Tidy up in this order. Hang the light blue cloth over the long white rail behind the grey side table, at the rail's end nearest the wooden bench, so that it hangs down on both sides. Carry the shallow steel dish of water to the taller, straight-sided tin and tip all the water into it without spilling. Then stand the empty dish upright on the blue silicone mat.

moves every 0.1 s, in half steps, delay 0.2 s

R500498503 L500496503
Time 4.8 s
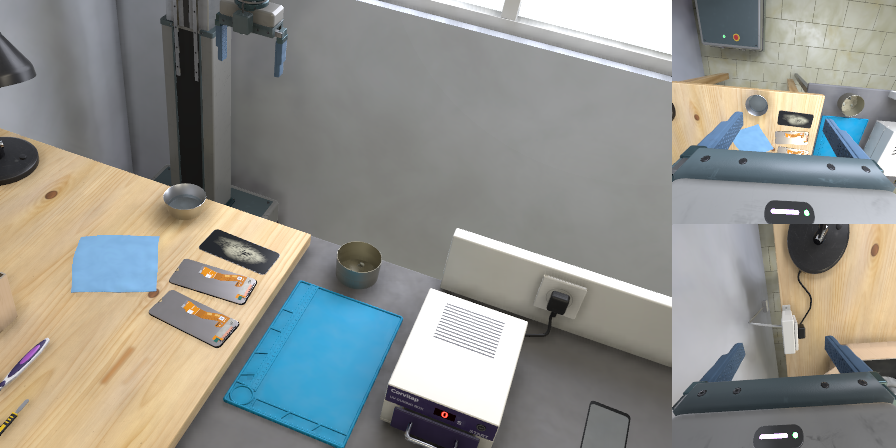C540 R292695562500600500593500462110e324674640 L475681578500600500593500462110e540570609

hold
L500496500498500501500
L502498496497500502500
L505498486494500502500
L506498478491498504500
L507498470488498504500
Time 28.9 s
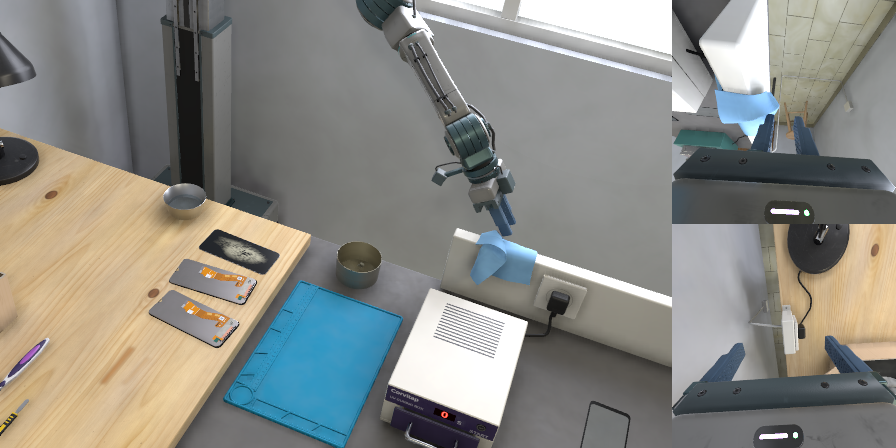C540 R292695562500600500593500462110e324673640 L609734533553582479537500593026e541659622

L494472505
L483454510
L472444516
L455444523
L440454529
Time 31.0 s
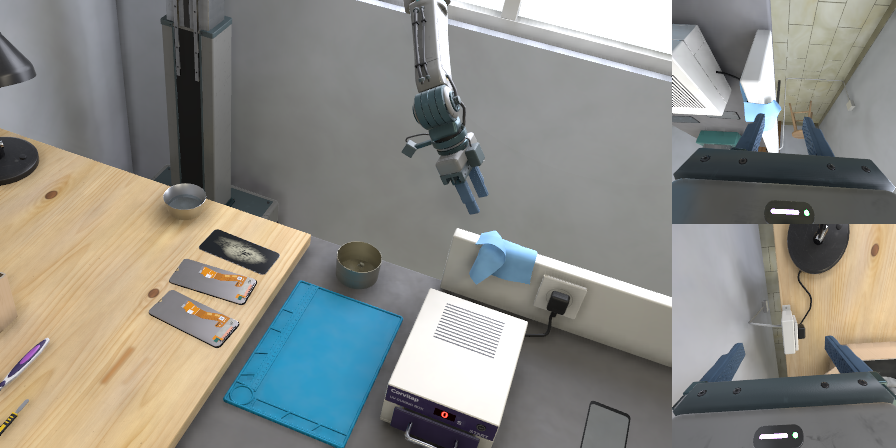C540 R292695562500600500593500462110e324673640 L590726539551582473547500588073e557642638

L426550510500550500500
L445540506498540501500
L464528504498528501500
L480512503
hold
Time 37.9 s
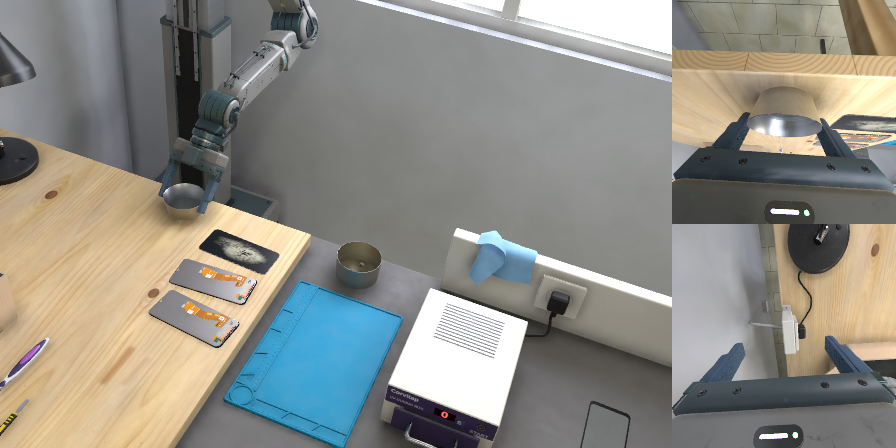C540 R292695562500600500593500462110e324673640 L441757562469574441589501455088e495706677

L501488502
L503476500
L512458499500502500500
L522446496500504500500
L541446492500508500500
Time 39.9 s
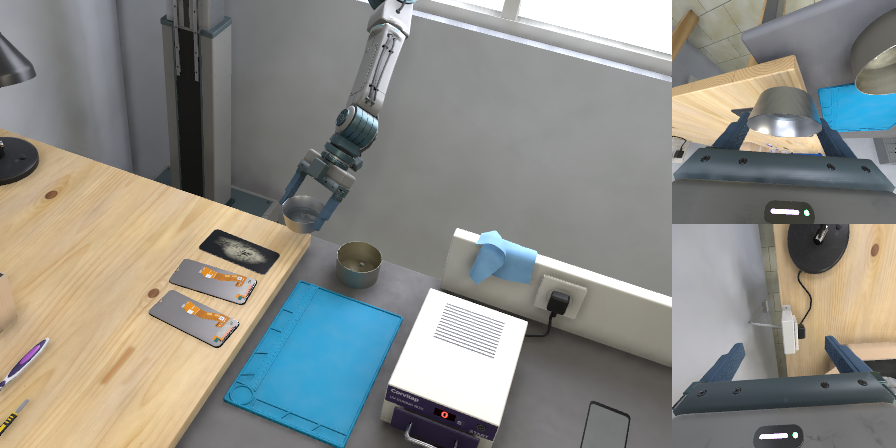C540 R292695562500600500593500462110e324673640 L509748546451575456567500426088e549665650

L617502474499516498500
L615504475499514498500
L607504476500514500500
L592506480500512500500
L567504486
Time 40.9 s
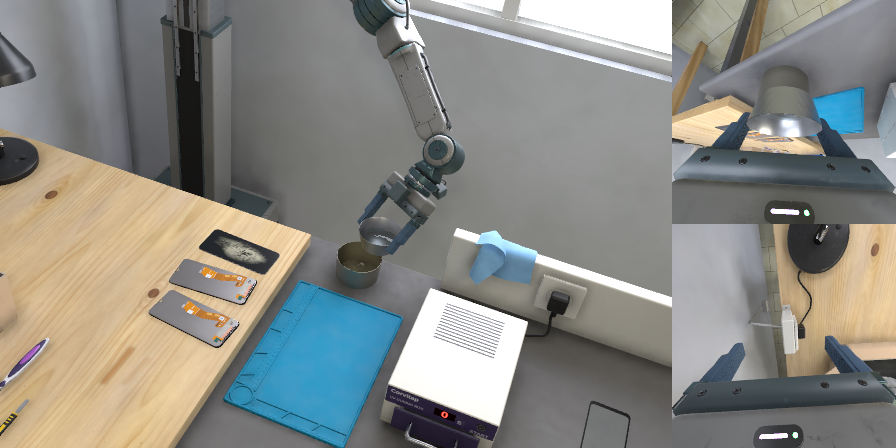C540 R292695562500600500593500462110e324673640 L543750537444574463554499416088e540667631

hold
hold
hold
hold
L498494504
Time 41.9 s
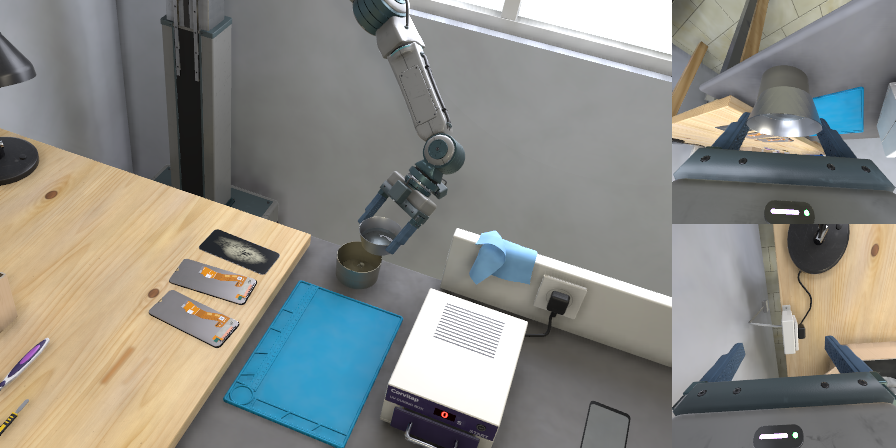C540 R292695562500600500593500462110e324673640 L543750537444574463554500416088e540667631

L497496502502504493500
L497498502506508488500
L494498499512514479500
L495500496516518471500
L494502495517520465500
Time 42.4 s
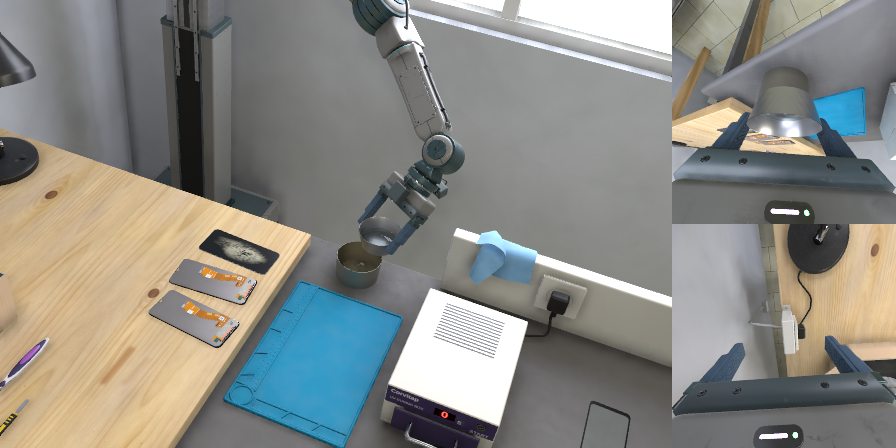C540 R292695562500600500593500462110e324673640 L543750537446578468551500414088e540667630

L496502495517522463500
L496500495516522464500
L498498497514524462500
L498498497514522462500
L498498497513522461500
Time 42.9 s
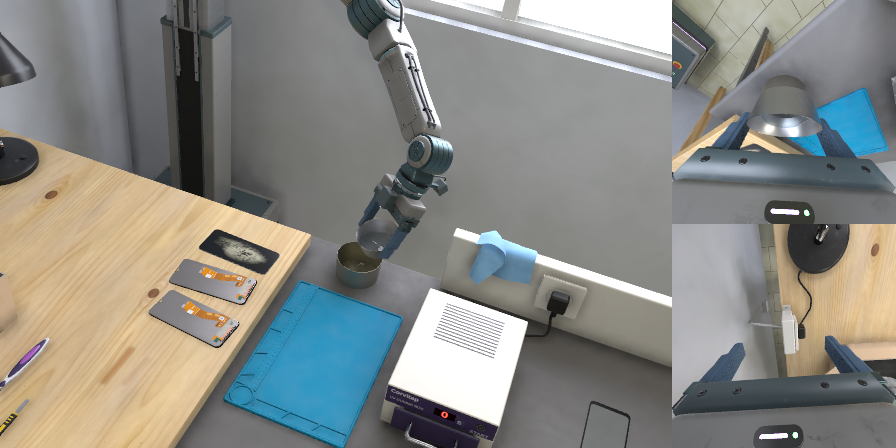C540 R292695562500600500593500462110e324673640 L542752535464592485537500407088e536668625

L498498497510520463500
L499498498510518466500
L497498500508514467500
L498496501506508468500
L497496502506504468500
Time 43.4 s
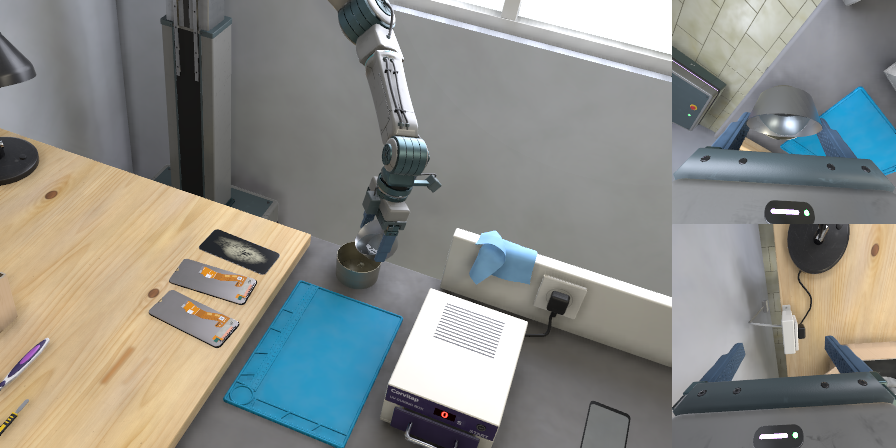C540 R292695562500600500593500462110e324674640 L542752534488599497524500403088e532671622

L497496502507500470500
L497496502506500471500
L496498501506500471500
L494498502506500471500
L496498501507500470500
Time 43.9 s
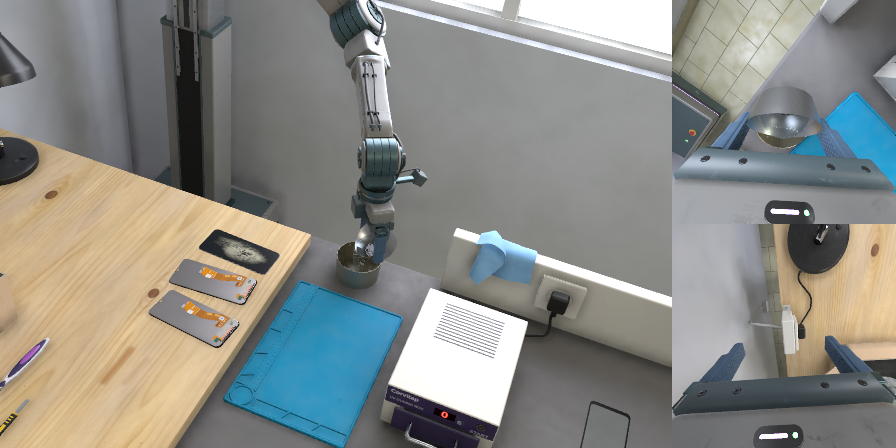C540 R292695562500600500593500462110e324674640 L542752534509600502522500402088e527675621

L495498504506500468500
L497498502506500468500
L495498504507500465500
L497498502508500464500
L497498502509500461500
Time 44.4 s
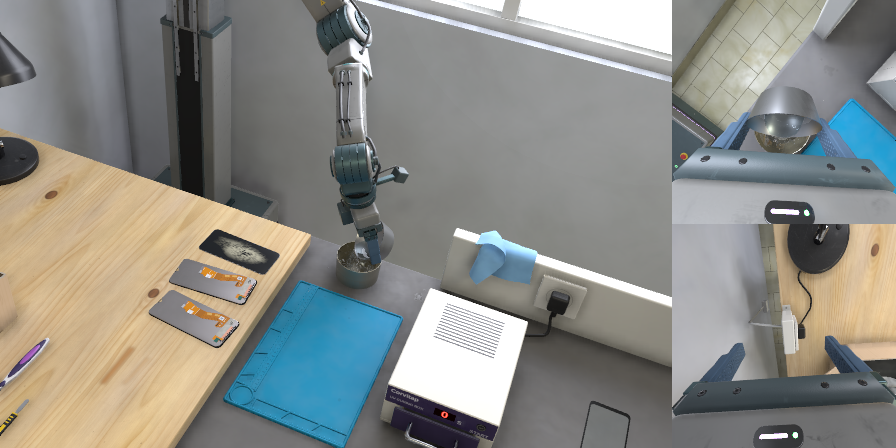C540 R292695562500600500593500462110e324674640 L541753534531595507522500402088e520680619

L496496501509500461500
L497494502509500458500
L494492502508500457500
L494492502510500456500
L493490500508500454500
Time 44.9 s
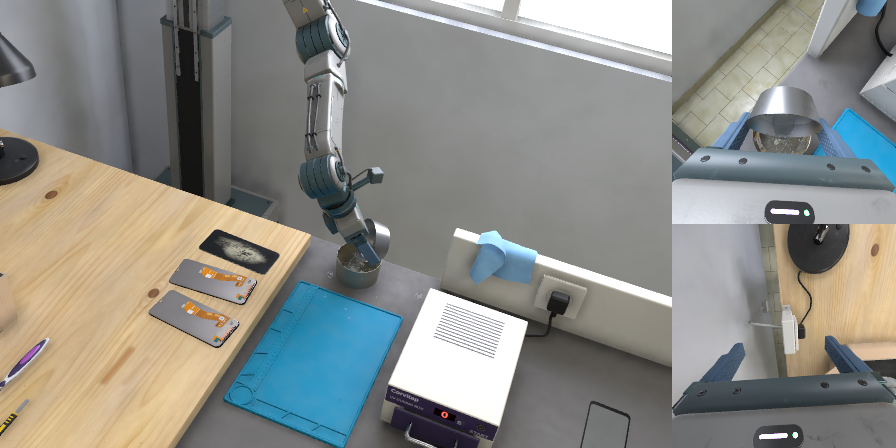C540 R292695562500600500593500462110e324674640 L541753534556582513522501403088e508685615

L494490502510500453500
L492488503508502454500
L494490502509502461500
L494492502506502471500
L497492502504500482500
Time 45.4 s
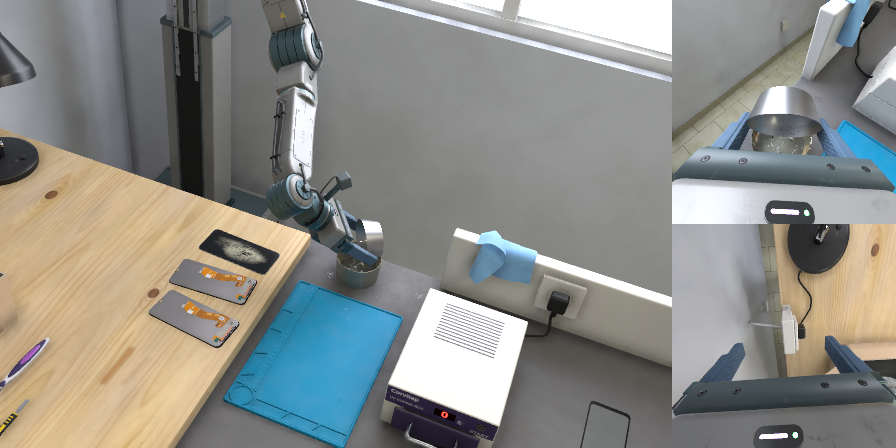C540 R292695562500600500593500462110e324674640 L539752534578559518522500402088e495687610

hold
hold
hold
hold
hold
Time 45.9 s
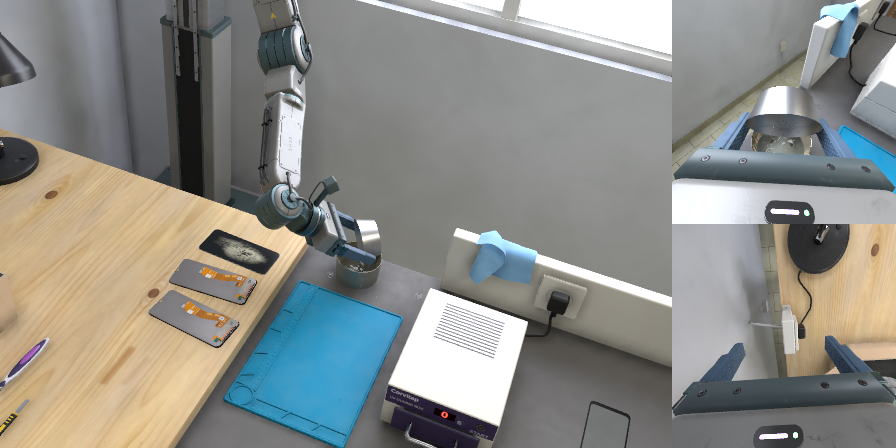C540 R292695562500600500593500462110e324674640 L539751534583553519522501402088e491687607

hold
hold
hold
L500496503
hold
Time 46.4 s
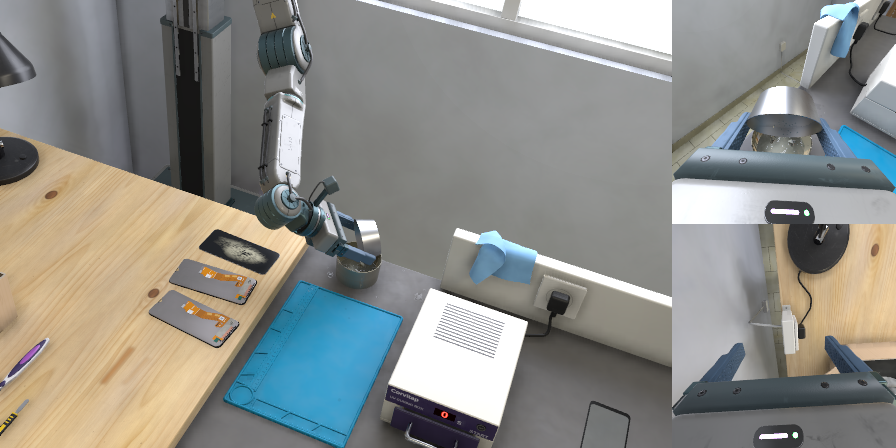C540 R292695562500600500593500462110e324674640 L539751534583553519522501402088e491687607

hold
hold
hold
hold
hold
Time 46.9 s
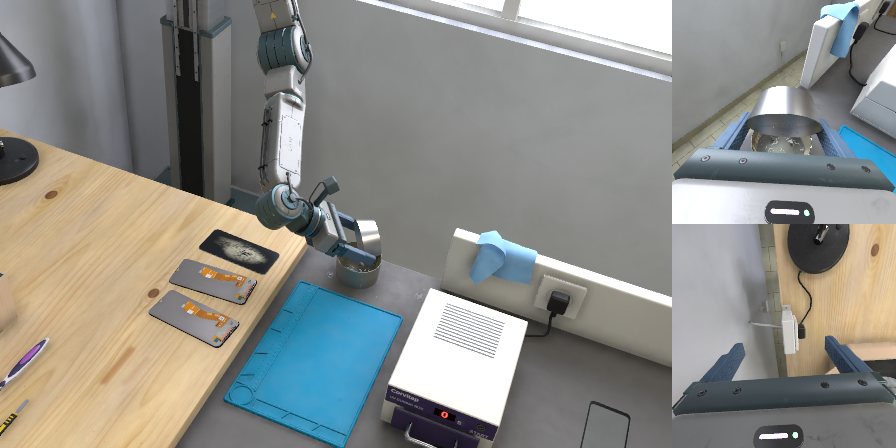C540 R292695562500600500593500462110e324674640 L539752534583553519522501402088e491687607

hold
hold
hold
hold
hold
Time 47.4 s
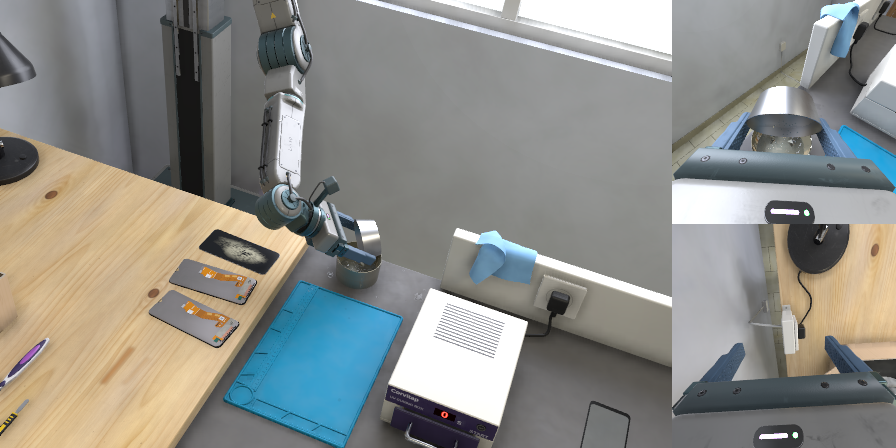C540 R292695562500600500593500462110e324674640 L539752534583553519522501402088e491687607

hold
hold
hold
hold
hold
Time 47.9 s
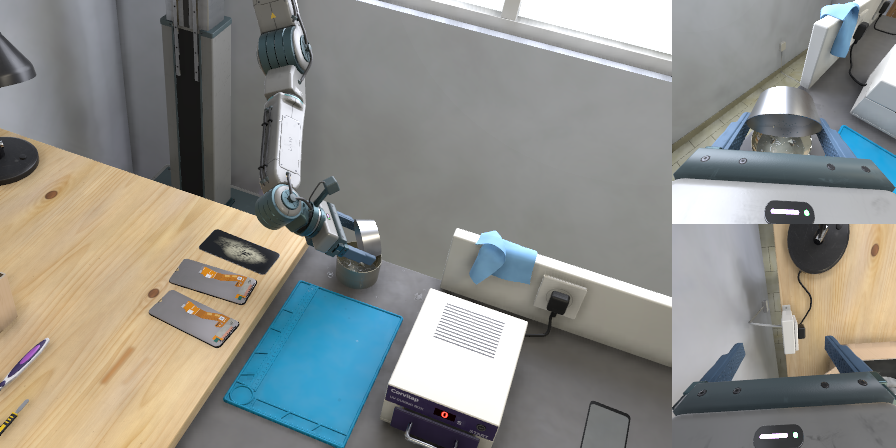C540 R292695562500600500593500462110e324674640 L539752534583553519522501402088e491687607

hold
hold
hold
hold
hold
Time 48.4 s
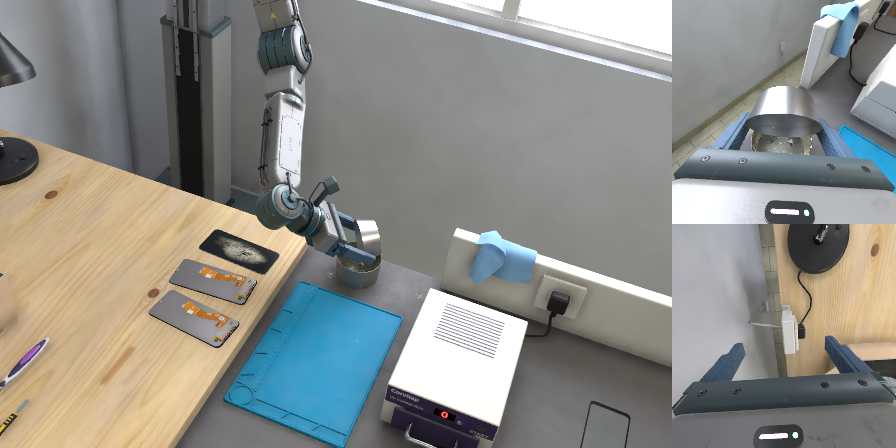C540 R292695562500600500593500462110e324674640 L539752534583553519522501402088e491687607

hold
hold
hold
hold
hold
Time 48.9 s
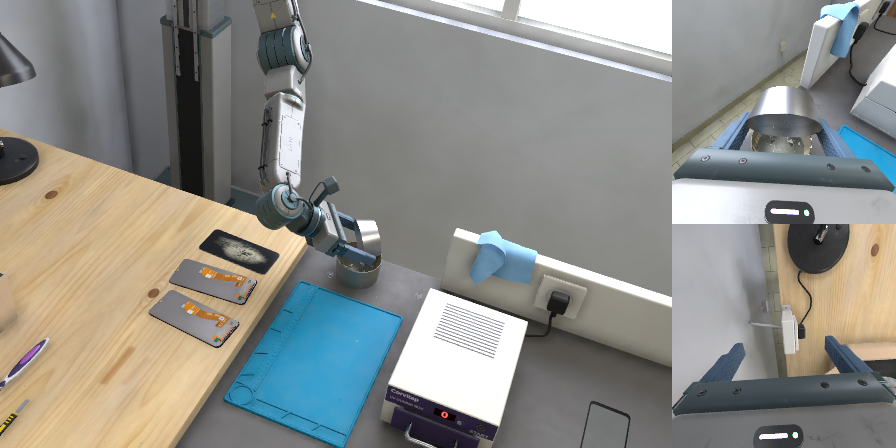C540 R292695562500600500593500462110e324674640 L539752534583553519522501402088e491687607

L500492503496496505500
L501488504495492514500
L502480506490486527500
L505474506485478541500
L501472502478472548500
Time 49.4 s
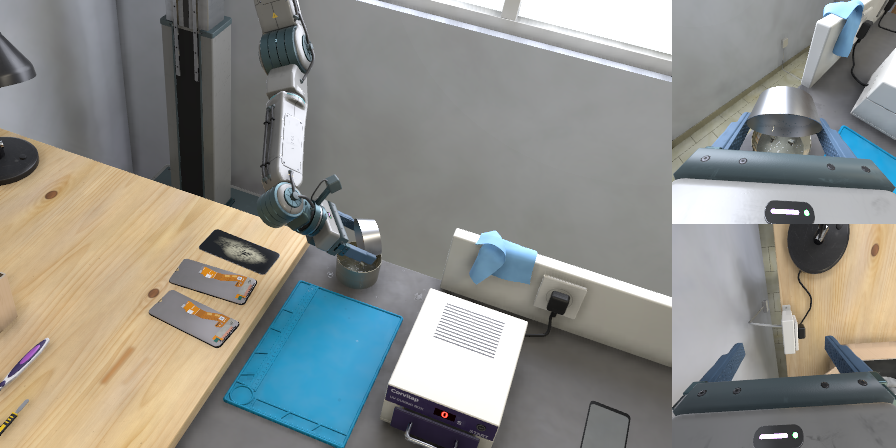C540 R292695562500600500593500462110e324674640 L539751534579558521526500403088e494686608

L496474495472466553500
L488482484468462551500
L483486473463458547500
L477492465462456543500
L473494460460456540500
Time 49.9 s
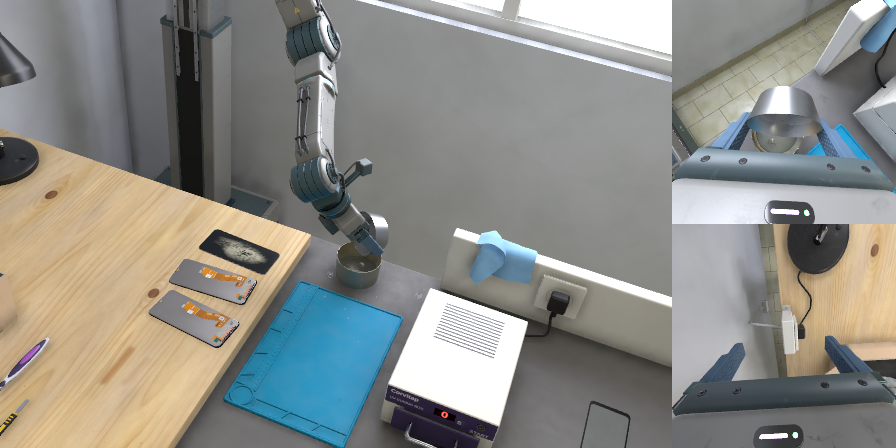C540 R292695562500600500593500462110e324674640 L539747532548585521548494413088e507681609

L472496459458454538500
L475496459458454538500
L475496456458454538500
L477496455457454536500
L476498453455452533500
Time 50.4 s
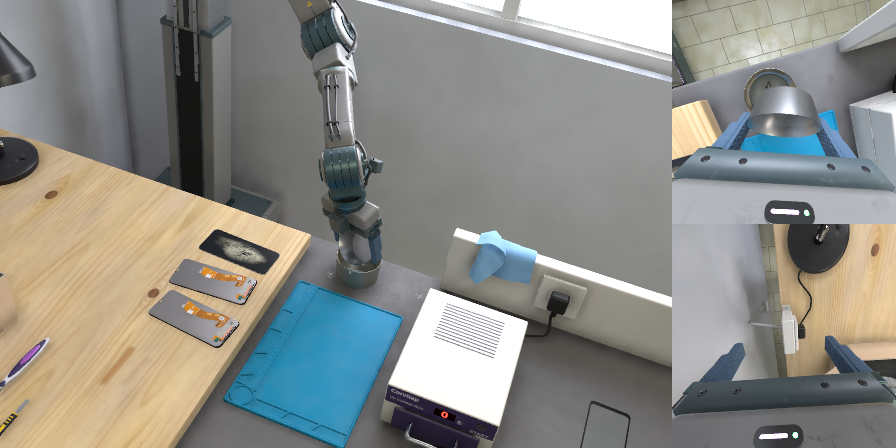C540 R292695562500600500593500462110e324674640 L533747523519598505576489436088e515676610

L477500452455452530500
L478502449454450529500
L476504448453450524500
L478506447453448520500
L480508445455448516500
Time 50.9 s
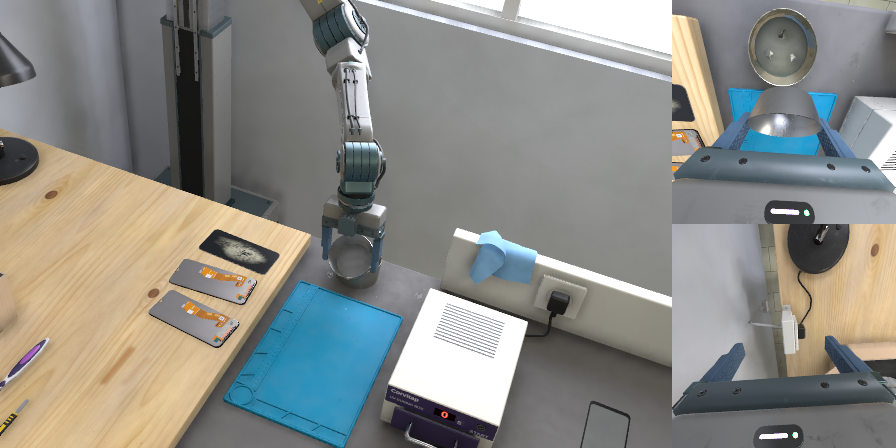C540 R292695562500600500593500462110e324674640 L529748512501597476595492470088e520676614

L481512444454446512500
L480514443456444508500
L483522446457444502500
L484530447460446500500
L486546458464454499500
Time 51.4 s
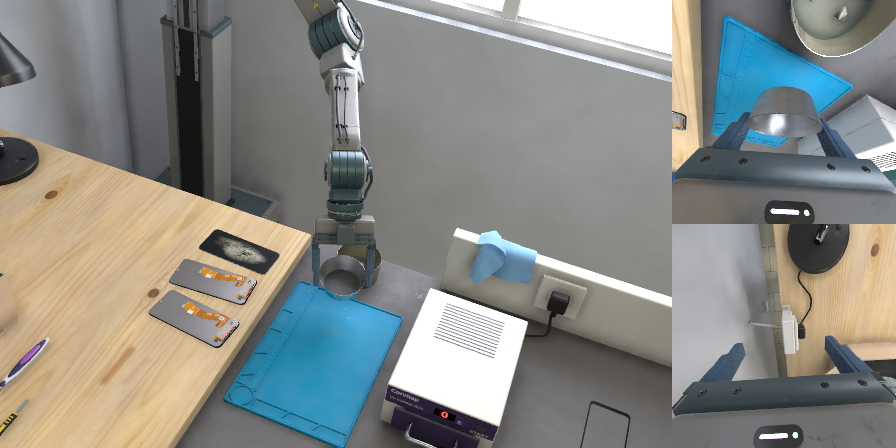C540 R292695562500600500593500462110e324674640 L526752500508585448599496510088e515681616

L488558467472464499500
L490558480482476499500
L492548493
L496528501
hold
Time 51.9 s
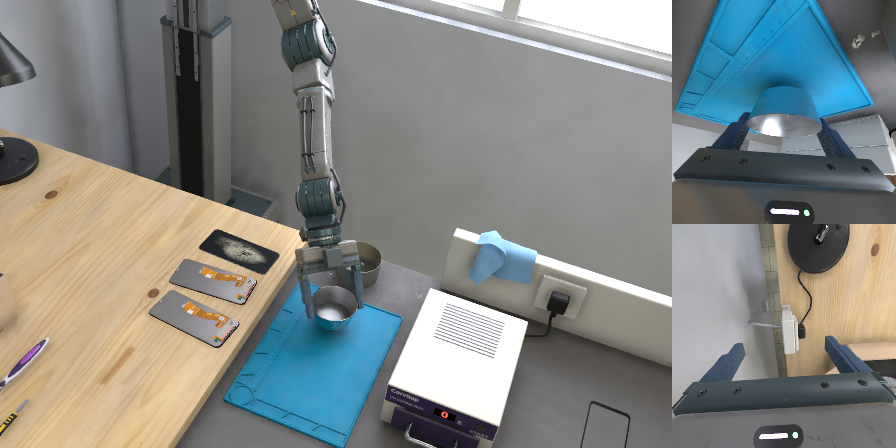C540 R292695562500600500593500462110e324674640 L524763493523574437594500535088e501685610

hold
hold
hold
hold
L498498501
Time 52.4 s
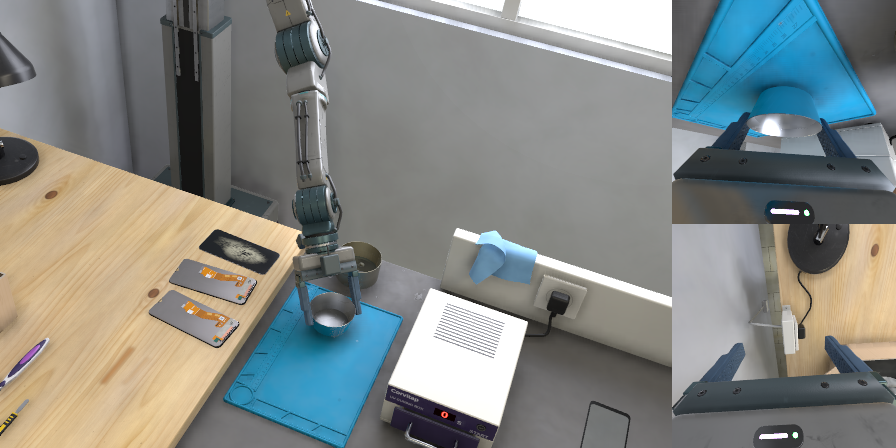C540 R292695562500600500593500462110e324674640 L524765493524574437594500535088e500685609

L500500503
L500502503
L500504503
L500506503
L498508504
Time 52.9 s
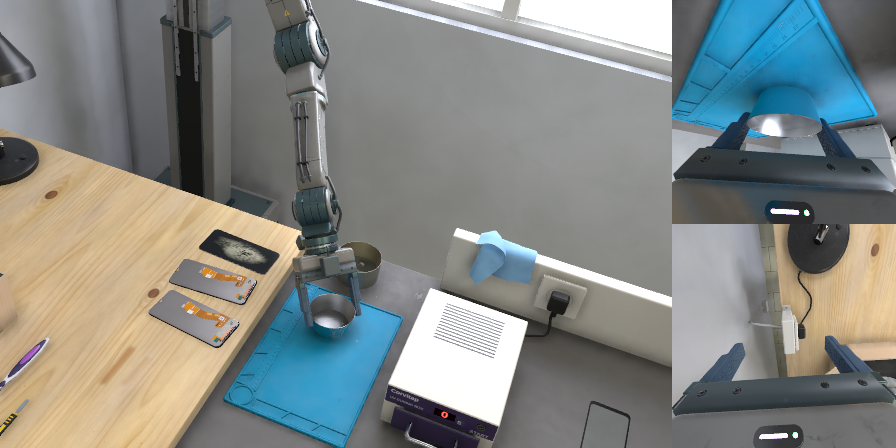C540 R292695562500600500593500462110e324674640 L524766493524574437594500535088e499684608

L498506504
L498494504
hold
hold
hold
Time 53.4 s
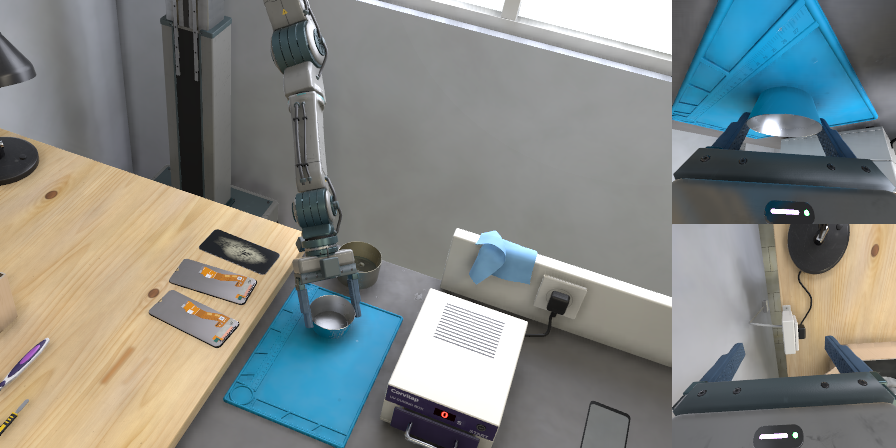C540 R292695562500600500593500462110e324674640 L524766493524574437594500535088e499684608

hold
hold
L500496503500500500522
hold
hold
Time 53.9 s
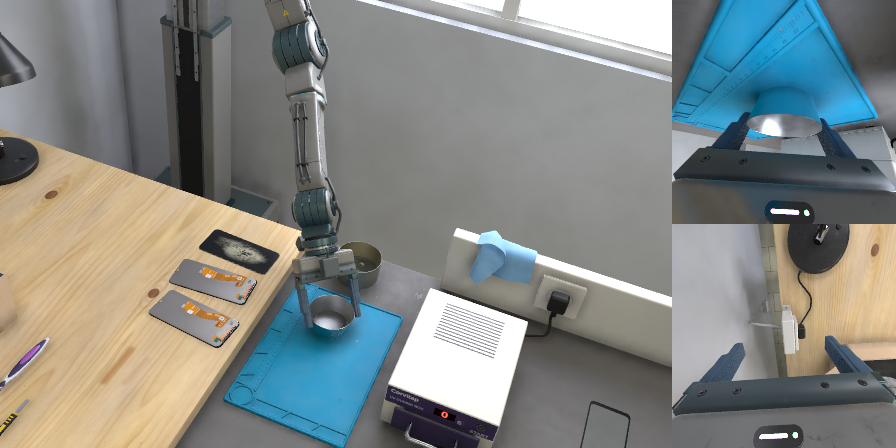C540 R292695562500600500593500462110e324674640 L524766493524574438594500535088e499684608

hold
hold
hold
hold
hold
